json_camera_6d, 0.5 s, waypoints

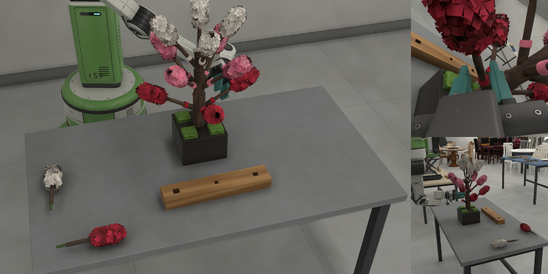R 54 -154 1899, -6 68 -73, -52 -65 -56, 32. Base. Camera 2005, 1 -77 -63
{"arm": {"position": [0.054, -0.154, 1.899], "rotation": [0.850, -0.350, -0.394, -0.524, -0.645, -0.556], "gripper": 0.032}, "base": [0.000, 0.000, 0.000]}

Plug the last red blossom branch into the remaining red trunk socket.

{"arm": {"position": [0.033, -0.210, 1.957], "rotation": [0.850, -0.347, -0.397, -0.524, -0.639, -0.563], "gripper": 0.032}, "base": [0.000, 0.000, 0.000]}
